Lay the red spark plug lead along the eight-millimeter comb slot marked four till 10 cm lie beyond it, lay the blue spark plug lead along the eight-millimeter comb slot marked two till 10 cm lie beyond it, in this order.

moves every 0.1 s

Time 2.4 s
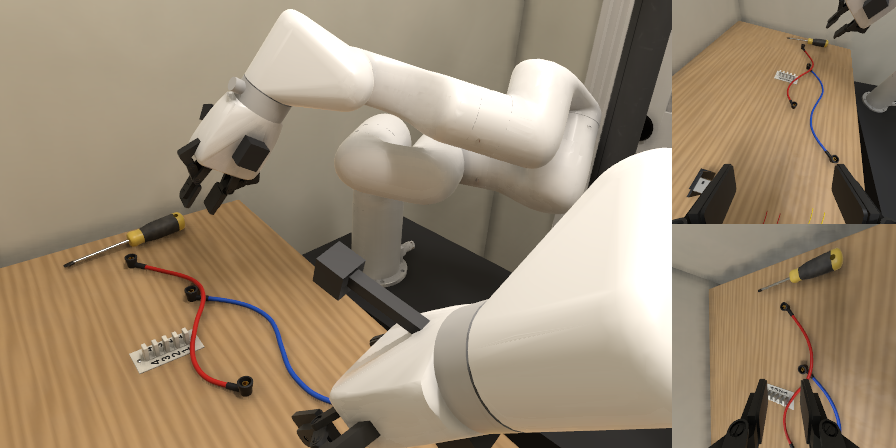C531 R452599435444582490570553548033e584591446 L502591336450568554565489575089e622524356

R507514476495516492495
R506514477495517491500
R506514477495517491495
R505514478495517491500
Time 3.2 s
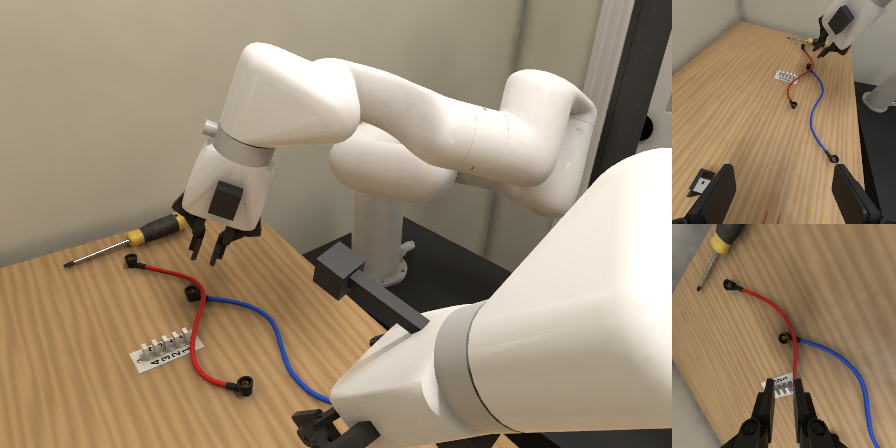C531 R456611418464593501593536500019e578588438 L502591336450568554565489575089e622524356

R499529484497507491500
R498531488499503492500
R497525493499501494500
R497515498
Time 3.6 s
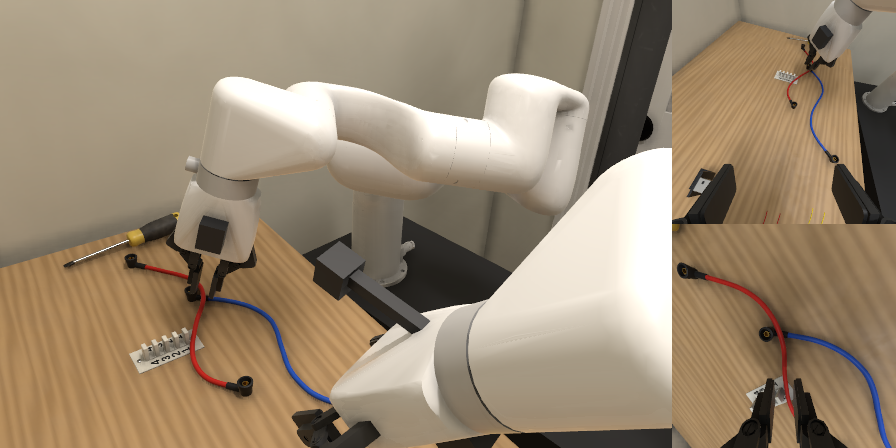C531 R455622413473596501596527495019e574585434 L502591336450568554565489575089e622524356

R498507500
R500501501500499500500
Re499503498
R500500500
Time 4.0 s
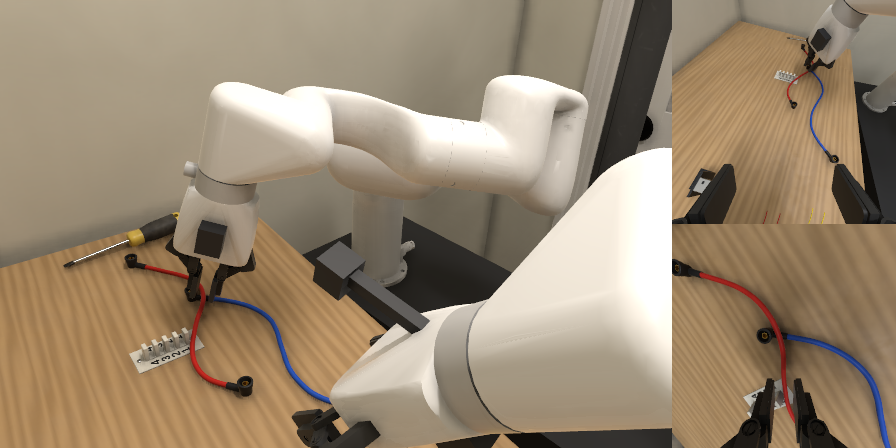C531 R455623414473596501596527496019e574585434 L502591336450568554565489575089e622524356

hold
R499502500
R497509500
R495517499
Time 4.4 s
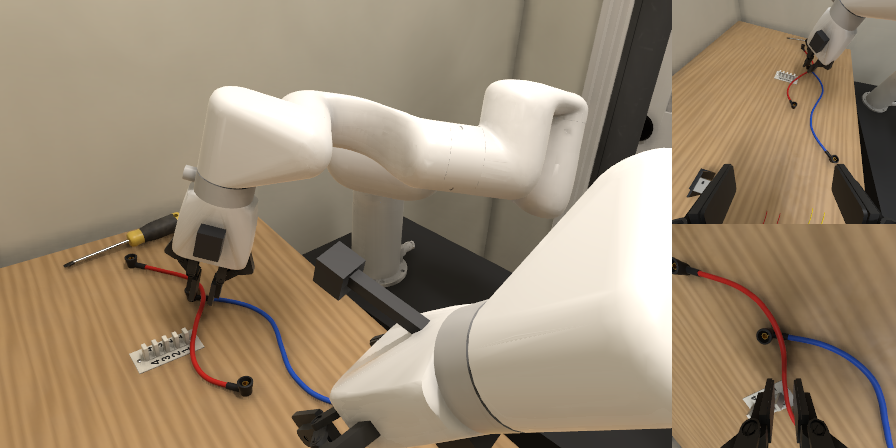C531 R454625413473596501596527496019e573586433 L502591336450568554566489575089e622524356

R495521498
R496518498
R497510499
hold
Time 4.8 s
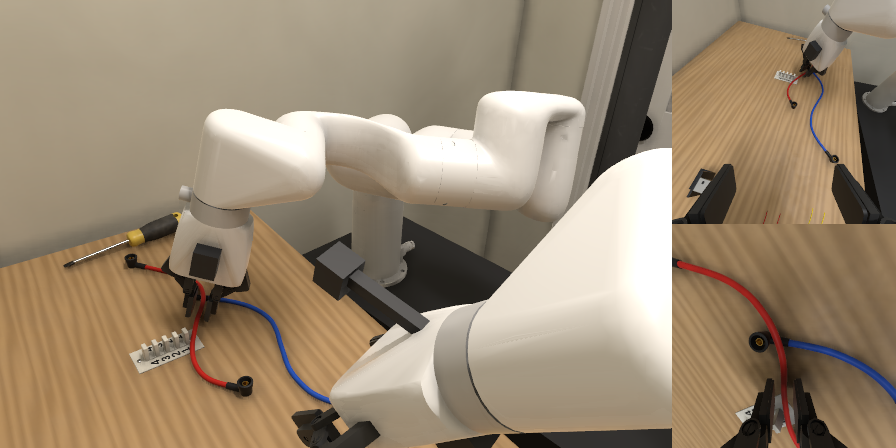C531 R453631413473596501596527496019e573587432 L502591336450568554565489575089e622524356

R500500500
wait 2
R500501500
R500503500
R499505500
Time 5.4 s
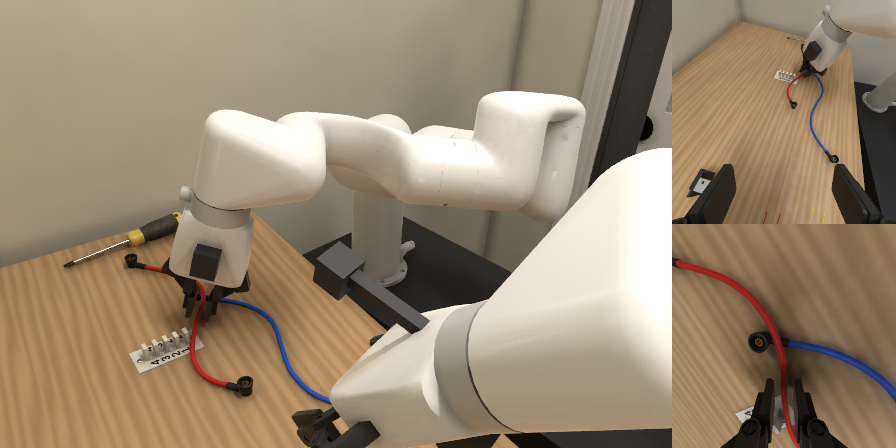C531 R453631413473596501596527496019e573587433 L502591336450568554566489575089e622524356

R499506500
R499505501
R499505501
R499504500
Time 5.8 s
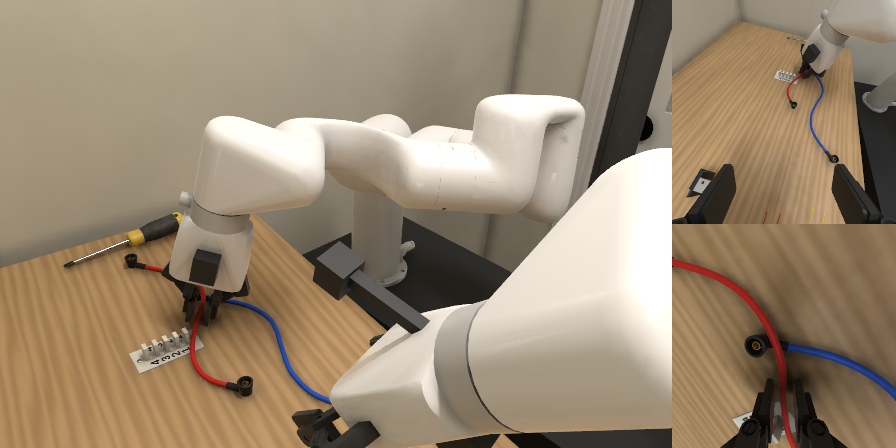C531 R452633413473596501596527496019e573588432 L502591336450568554566489575089e622524356

R499504500
R500500500
hold
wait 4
R500501500500500500481
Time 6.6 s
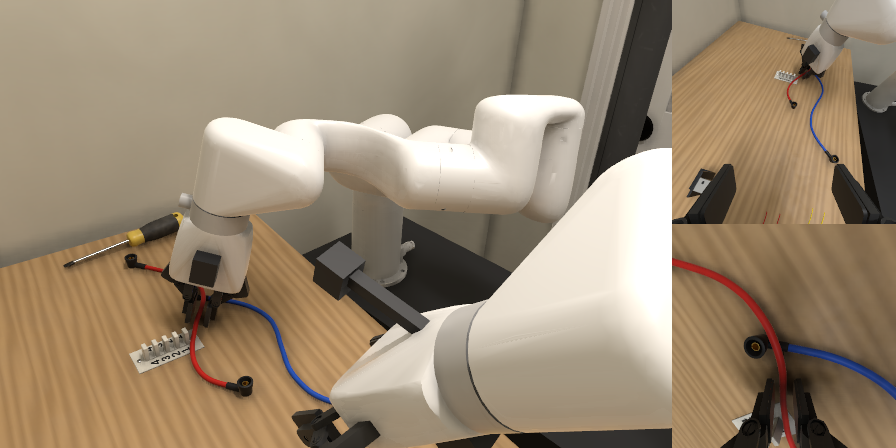C531 R452633413473596501596527496019e573588432 L502591336450568554566489575089e622524356

hold
R500502500
hold
hold
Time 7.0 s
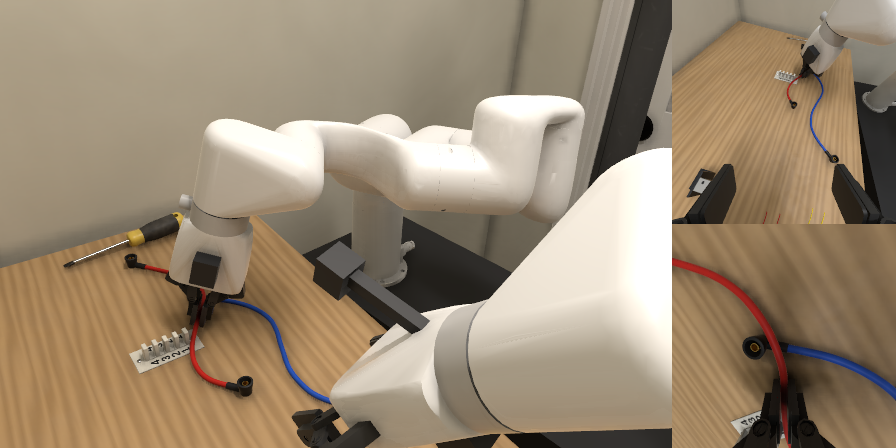C531 R452634413473596501596527496006e573588432 L502591336450568554566489575089e622524356

hold
R500492498500499500500
R499482497500497501500
R498469494499495502500
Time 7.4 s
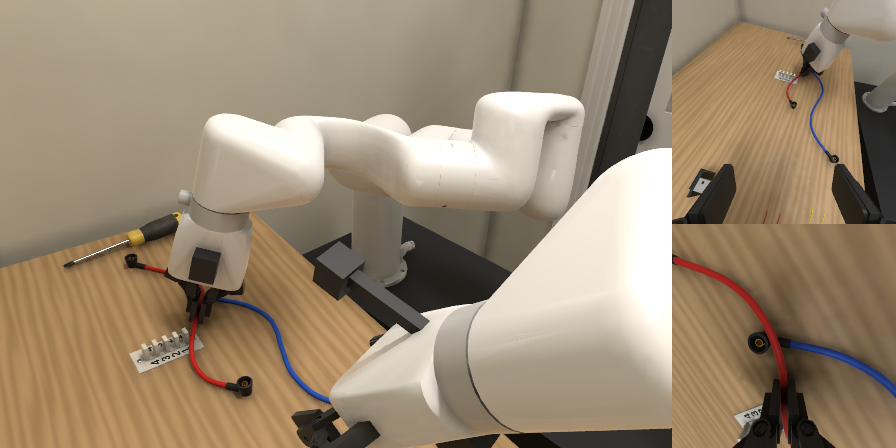C531 R452631412473596500596527498006e572587433 L502591336450568554566489575089e622524356

R497463492500493502500e496489499
R494460485500489503500e494487497
R492466481500487503500e492486496
R491476480499485502500e491485497
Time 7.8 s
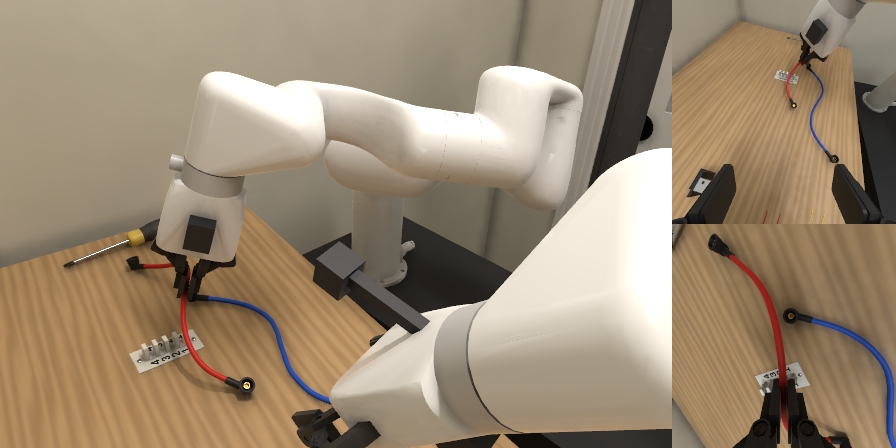C531 R450616407469595496595531511006e570581432 L502591336450568554565489575089e622524356

R492487480500483501500
R492494480500483501500
R492497478499482502500
R492500479499482502500
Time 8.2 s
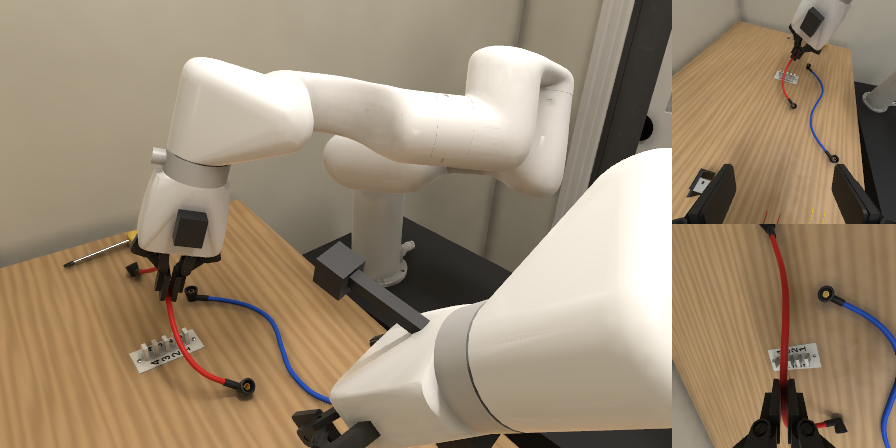C531 R447613400470595490590532529006e567576431 L502591336450568554565489575089e622524356

R493503480499483501500
R493509482500485500500e490493495
R495515484501487498500e488495493
R497525488503492495500e485497490
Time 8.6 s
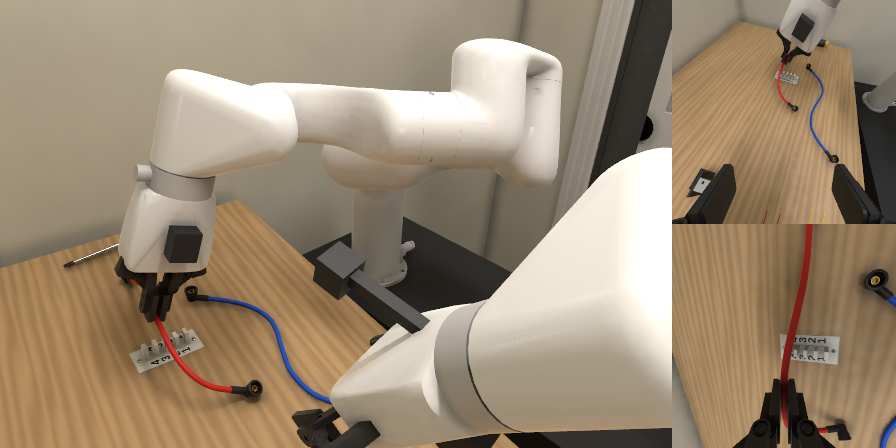C531 R444616392473595483580532550006e563572429 L502591336450568554565489575089e622524356

R498529492505497492500e482497489
R499528497505499493500e485500490
R500519499503500495500
R501510501
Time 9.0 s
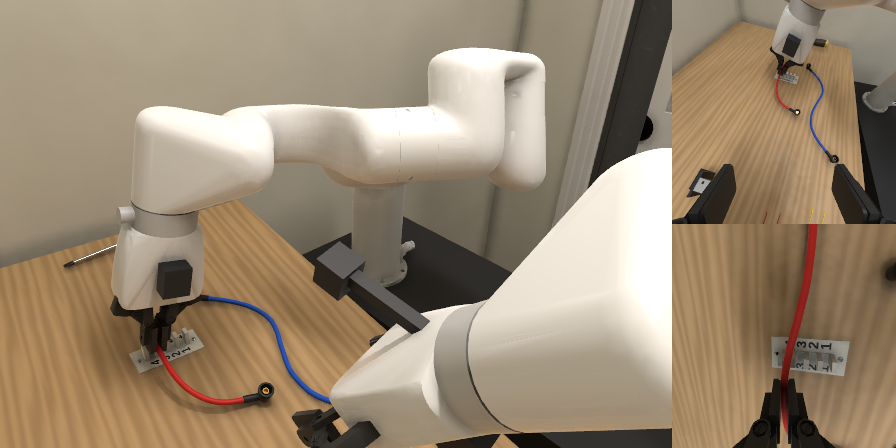C531 R444626390482598488581522554006e557572426 L502591336450568554565489575089e622524356

R500504500500500499500
hold
hold
hold
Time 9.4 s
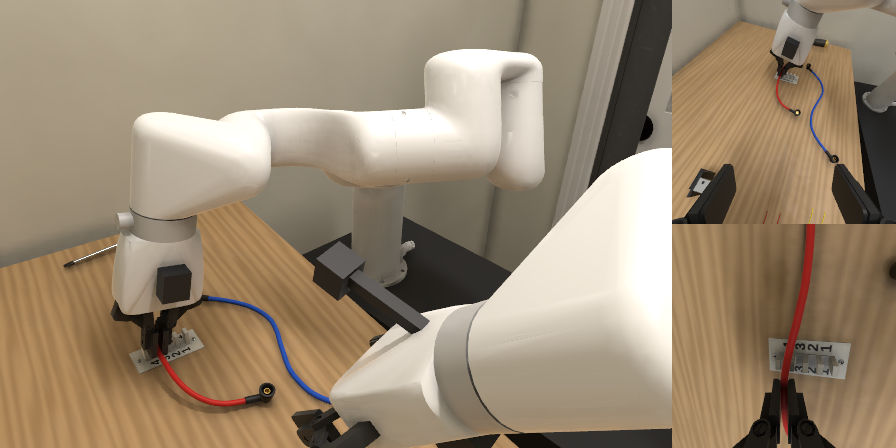C531 R443627390483598488581521554006e557572425 L502591336450568554565489575089e622524356

R500500499500498500500
R500501499501494500500
R500503499500492500500
R500505499500495500500
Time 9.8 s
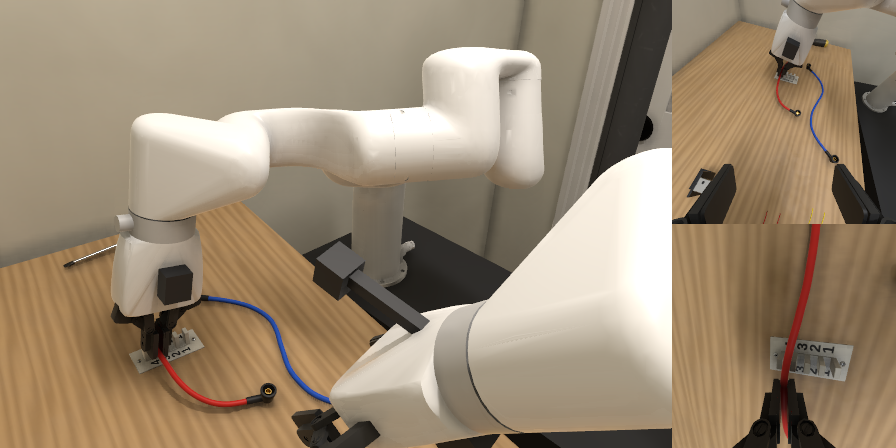C531 R443627390484598487578521560006e556571425 L502591336450568554566489575089e622524356

R500505500
R500505500
R500505501
R500506500
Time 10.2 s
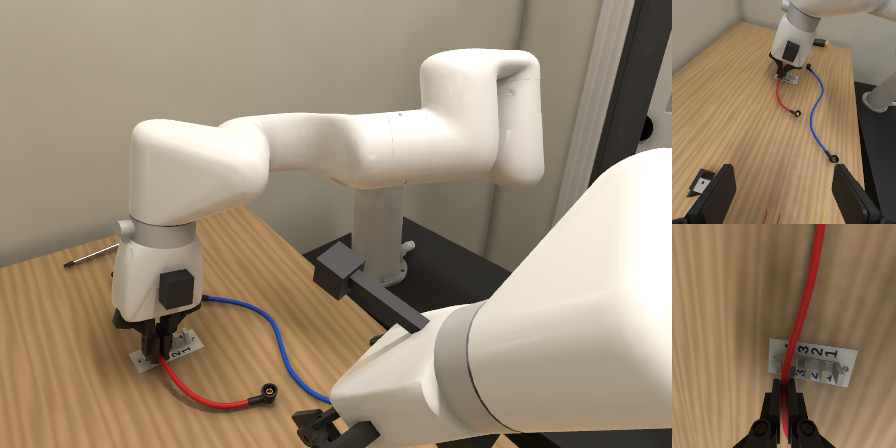C531 R443629390484598487577521560006e556571425 L502591336450568554566489575089e622524356

R500506500
R500506500
R500506500
R500506500
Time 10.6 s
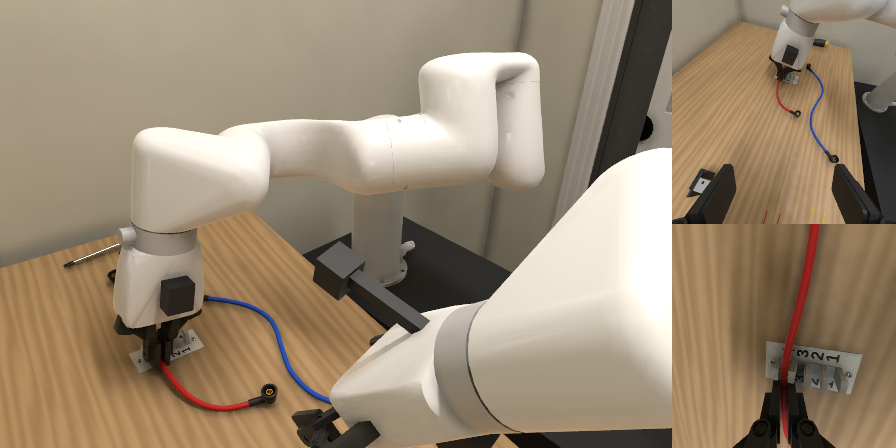C531 R443632390484598487577521560006e556572425 L502591336450568554566489575089e622524356

R500504500
hold
R500501500500500500513
hold
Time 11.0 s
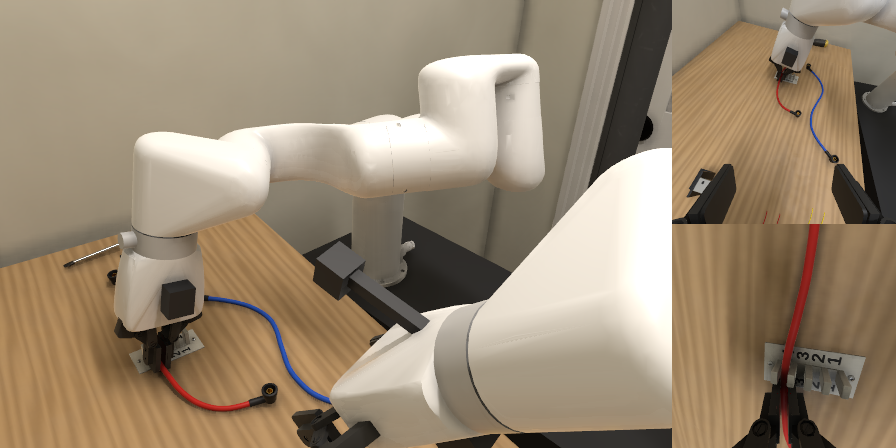C531 R443633390484598487577521560009e556572425 L502591336450568554566489575089e622524356

hold
hold
hold
hold
R502490501500500500509
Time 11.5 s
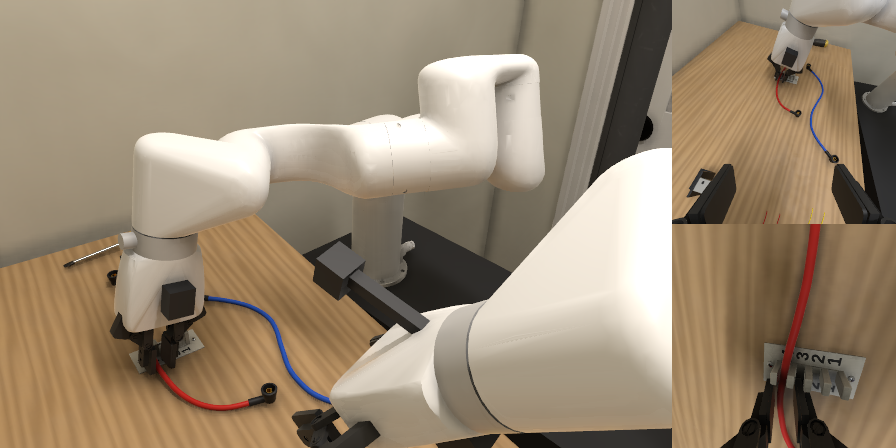C531 R443633390484598487577521561019e556572425 L502591336450568554566489575089e622524356

R505480502500500500508e505497504
R514469502499500501500e513496510
R525469502499500501506e522498516
R540477499498500502500
